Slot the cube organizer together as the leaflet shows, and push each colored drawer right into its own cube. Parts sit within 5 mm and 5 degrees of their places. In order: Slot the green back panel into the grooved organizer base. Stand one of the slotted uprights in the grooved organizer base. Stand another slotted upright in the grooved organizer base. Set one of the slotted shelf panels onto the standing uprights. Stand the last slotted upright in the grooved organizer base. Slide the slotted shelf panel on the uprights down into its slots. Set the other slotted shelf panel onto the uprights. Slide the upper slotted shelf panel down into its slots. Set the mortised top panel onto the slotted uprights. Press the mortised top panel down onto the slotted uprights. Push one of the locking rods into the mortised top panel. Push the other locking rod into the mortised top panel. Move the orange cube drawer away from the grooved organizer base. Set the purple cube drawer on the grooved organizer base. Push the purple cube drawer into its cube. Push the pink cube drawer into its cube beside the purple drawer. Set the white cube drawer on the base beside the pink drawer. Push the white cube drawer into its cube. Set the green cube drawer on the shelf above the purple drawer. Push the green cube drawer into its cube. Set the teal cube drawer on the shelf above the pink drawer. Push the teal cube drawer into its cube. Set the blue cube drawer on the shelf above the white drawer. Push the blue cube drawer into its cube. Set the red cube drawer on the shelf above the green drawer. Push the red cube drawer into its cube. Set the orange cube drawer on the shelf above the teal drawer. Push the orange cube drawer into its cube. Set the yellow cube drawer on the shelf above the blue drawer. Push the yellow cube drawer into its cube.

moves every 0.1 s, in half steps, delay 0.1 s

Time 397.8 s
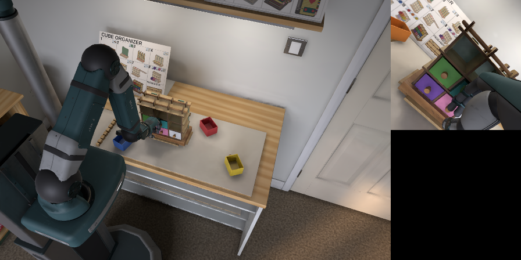C549 R464747457513597518537478590013t515533624i521560626m504561626e444615408

hold
hold
hold
R489486484481490498500t500498500i500503500m500503500
R479474471464478495500
R474476478457462484500t500498500
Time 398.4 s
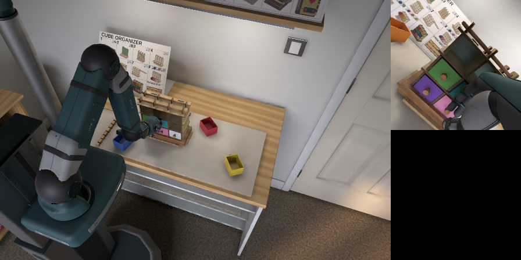C549 R464746457514598515535481592014t515532624i521561625m504561626e443613407

R474492495458446475500
R475502509461438472500
R475506513464434472500
R474508510465432473500
R474510510467428474500
